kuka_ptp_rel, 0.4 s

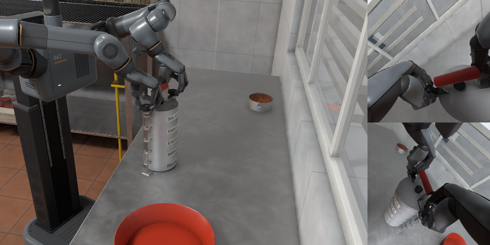R joints 124 76 -109 113 115 -43 9, 582 -115 265, 0 1 -100, 71 70 0, 18, tips 16 29 123, 25 64 125, 6 64 124, -14 43 56. L joints 107 50 -79 89 -104 91 -97, 582 33 265, 0 0 -100, -92 -38 0, 18, tips 17 -30 123, 25 -65 125, 6 -65 124, -14 -43 56. Torso joints 672. Base. Camera 1217 -935 764, -45 75 -47, 85 53 3

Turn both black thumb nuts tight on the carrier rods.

R: GRIP(3.4)
R: SET_thumb({thumb_x 0.7, thumb_y -1.2, thumb_z 0.1})
R: SET_middle({middle_x 0.0, middle_y 1.2, middle_z 1.0})
L: PTP_REL {A1 -0.91, A2 1.61, A3 0.73, A4 1.14, A5 0.48, A6 -2.82, A7 -5.20}
L: GRIP(3.0)
